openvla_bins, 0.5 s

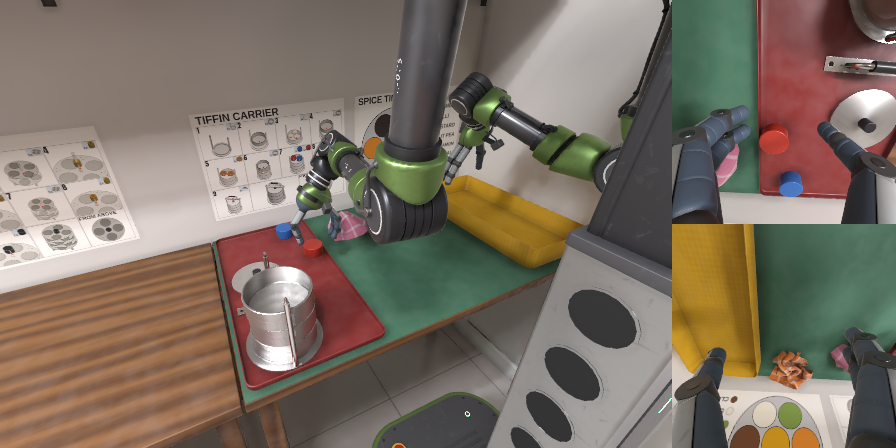R 367 -152 904, -3 77 64, -83 33 -44, 126, tips 0 -75 146, 12 74 147, -12 74 147. L -52 32 848, 4 87 49, -92 23 -33, 74, tips 0 46 145, 12 -45 146, -12 -45 147. Base. Camera 570, -4 -86 -50

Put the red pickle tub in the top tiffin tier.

128 128 128 128 128 128 255 128 128 128 128 128 128 128 128 128 117 145 196 130 163 148 151 128 128 128 128 128 128 128 128 128 128 128 128
